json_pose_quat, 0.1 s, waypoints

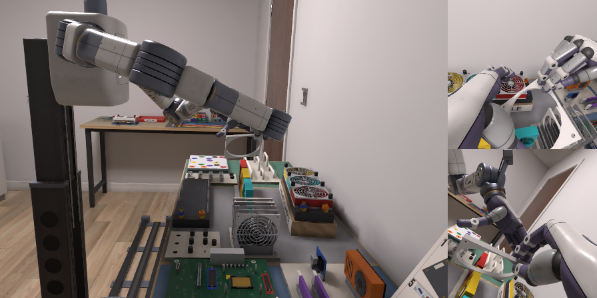R 570 -122 1111, 0 70 -71, 1 71 70, 2, tips 14 37 125, 24 53 126, 6 55 126, -10 43 56, -22 42 51. L 535 -67 1088, 5 -72 -69, -100 -3 -3, 96, tips 15 34 109, 21 -127 110, 4 -128 110, -12 -129 106, -30 -122 87. Base. Camera 419 -1158 1299, 5 97 -22, 100 -4 3
{"right": {"position": [0.570, -0.122, 1.111], "rotation": [0.001, -0.003, -0.925, -0.381], "gripper": 0.002, "thumb": [0.014, 0.037, 0.125], "index": [0.024, 0.053, 0.126], "middle": [0.006, 0.055, 0.126], "ring": [-0.010, 0.043, 0.056], "little": [-0.022, 0.042, 0.051]}, "left": {"position": [0.535, -0.067, 1.088], "rotation": [0.262, 0.656, -0.644, 0.294], "gripper": 0.096, "thumb": [0.015, 0.034, 0.109], "index": [0.021, -0.127, 0.110], "middle": [0.004, -0.128, 0.110], "ring": [-0.012, -0.129, 0.106], "little": [-0.030, -0.122, 0.087]}, "base": [0.000, 0.000, 0.000]}

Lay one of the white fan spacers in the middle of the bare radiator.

{"right": {"position": [0.571, -0.123, 1.112], "gripper": 0.001, "thumb": [0.017, 0.056, 0.118], "index": [0.021, 0.043, 0.122], "middle": [0.006, 0.047, 0.122], "ring": [-0.010, 0.043, 0.055], "little": [-0.021, 0.040, 0.052]}, "left": {"position": [0.536, -0.093, 1.064], "rotation": [0.257, 0.655, -0.626, 0.337], "thumb": [0.015, 0.029, 0.113], "index": [0.021, -0.121, 0.115], "middle": [0.004, -0.121, 0.116], "ring": [-0.012, -0.123, 0.112], "little": [-0.029, -0.119, 0.089]}}
